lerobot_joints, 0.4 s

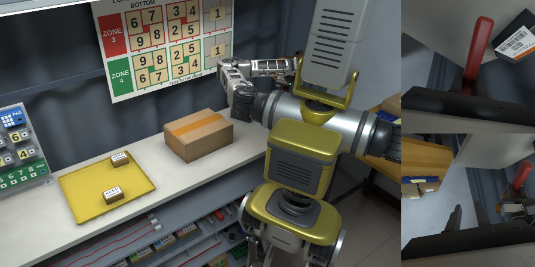R joints 56 9 -80 117 -8 -97 74, 453 60 189, 91 16 -39, -17 98 0, 30. L joints 84 44 -88 99 49 -88 72, 561 262 153, 49 34 -81, -33 93 19, 22. Torso joints 462. Base. Camera -785 -145 890, 68 45 -59, 53 -85 -3
{"right_j1.pos": 55.5, "right_j2.pos": 8.9, "right_j3.pos": -79.7, "right_j4.pos": 117.4, "right_j5.pos": -7.7, "right_j6.pos": -97.4, "right_j7.pos": 73.5, "right_grip.pos": 28, "left_j1.pos": 83.7, "left_j2.pos": 44.0, "left_j3.pos": -87.8, "left_j4.pos": 98.6, "left_j5.pos": 48.9, "left_j6.pos": -88.4, "left_j7.pos": 71.7, "left_grip.pos": 20, "t1.pos": 462.2, "forward.pos": 0.0, "left.pos": 0.0, "turn_left.pos": 0.0}

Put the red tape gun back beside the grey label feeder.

{"right_j1.pos": 55.4, "right_j2.pos": 9.1, "right_j3.pos": -79.9, "right_j4.pos": 117.4, "right_j5.pos": -7.9, "right_j6.pos": -97.3, "right_j7.pos": 73.7, "right_grip.pos": 28, "left_j1.pos": 77.0, "left_j2.pos": 30.2, "left_j3.pos": -77.6, "left_j4.pos": 68.2, "left_j5.pos": 69.2, "left_j6.pos": -89.2, "left_j7.pos": 88.9, "left_grip.pos": 0, "t1.pos": 463.3, "forward.pos": 0.0, "left.pos": 0.0, "turn_left.pos": 0.0}
